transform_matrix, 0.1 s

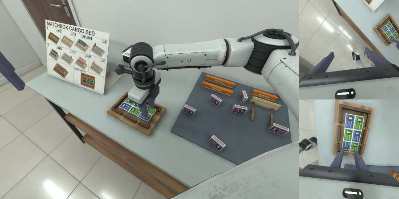R 467 -154 77, 7 -9 -99, 59 -80 12, 41. L 492 239 306, 0 0 -100, 0 -100 0, 128. Base. Head -22 48. Camera 143 -29 528, 62 -25 -74, -37 -93 0
right matrix: 0.801 0.594 0.072 0.467 0.599 -0.795 -0.094 -0.154 0.002 0.119 -0.993 0.077; gripper: 0.041
left matrix: 1.000 0.001 -0.001 0.492 0.001 -1.000 -0.002 0.239 -0.001 0.002 -1.000 0.306; gripper: 0.128
base: 0.000 0.000 0.000
head: -0.384 0.839

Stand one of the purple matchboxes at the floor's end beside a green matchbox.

right matrix: 0.811 0.581 0.061 0.458 0.585 -0.808 -0.072 -0.198 0.007 0.095 -0.995 0.085
left matrix: 1.000 0.001 -0.001 0.492 0.001 -1.000 -0.001 0.239 -0.001 0.001 -1.000 0.307
head: -0.386 0.840
